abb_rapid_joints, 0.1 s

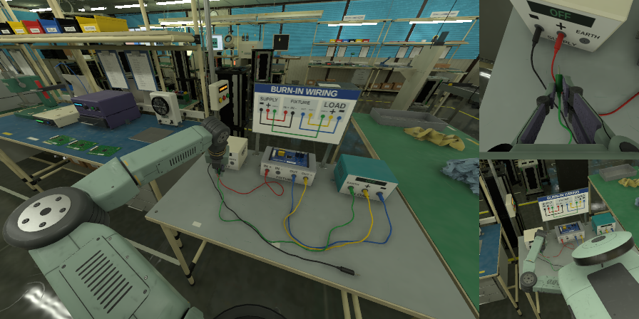R joints -74 102 82 108 93 81 -43, 756 179 79, 35 11 -93, 14 -99 -7, 12. Torso joints 573. Base. Camera 243 13 519, 80 12 -58, 15 -99 0
MoveAbsJ [-74.3,102.4,81.7,107.6,92.9,80.7,-42.7], vmax, fine, tool0;
g_MoveTo 11.9;
Set_torso [572.9];
Set_base [0.0,0.0,0.0];

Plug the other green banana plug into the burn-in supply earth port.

MoveAbsJ [-70.8,100.8,83.3,104.8,93.7,78.5,-33.0], vmax, fine, tool0;
g_MoveTo 0.1;
